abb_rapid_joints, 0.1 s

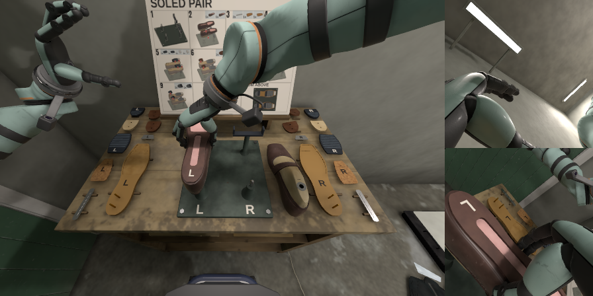R joints 153 42 -123 102 -18 37 114, 470 57 160, 3 -1 -100, -4 100 -1, 48, tips 14 10 105, 18 68 105, 4 71 105. L joints 58 77 -29 98 11 70 61, 513 204 329, -1 -100 0, 0 0 -100, 81, tips 13 10 103, 18 -89 104, 4 -90 105. Torso joints 121. Base. Head 0 33. Camera 239 2 416, 64 0 -77, 0 -100 0
T_ROB_R: MoveAbsJ [153.2,42.1,-123.4,101.6,-18.1,37.4,114.1], vmax, fine, tool0;
T_ROB_R: g_MoveTo 47.6;
T_ROB_R: Set_thumb [13.7,9.6,104.6];
T_ROB_R: Set_index [18.1,68.4,105.2];
T_ROB_R: Set_middle [4.0,71.2,105.5];
T_ROB_L: MoveAbsJ [58.0,77.0,-28.6,97.9,11.4,69.7,60.6], vmax, fine, tool0;
T_ROB_L: g_MoveTo 80.6;
T_ROB_L: Set_thumb [13.1,10.3,103.0];
T_ROB_L: Set_index [18.2,-88.7,104.4];
T_ROB_L: Set_middle [3.8,-89.7,105.4];
Set_torso [120.6];
Set_base [0.0,0.0,0.0];
Set_head [0.1,32.6];

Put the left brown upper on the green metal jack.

T_ROB_R: MoveAbsJ [153.3,42.4,-123.5,102.0,-18.1,37.2,114.0], vmax, fine, tool0;
T_ROB_R: g_MoveTo 32.7;
T_ROB_R: Set_thumb [17.6,51.3,89.6];
T_ROB_R: Set_index [17.0,41.7,98.9];
T_ROB_R: Set_middle [3.5,56.6,102.3];
T_ROB_L: MoveAbsJ [57.9,77.0,-28.5,98.0,11.5,69.7,60.6], vmax, fine, tool0;
T_ROB_L: Set_index [18.1,-88.7,104.6];
T_ROB_L: Set_middle [3.8,-89.6,105.4];
Set_head [-0.1,32.4];
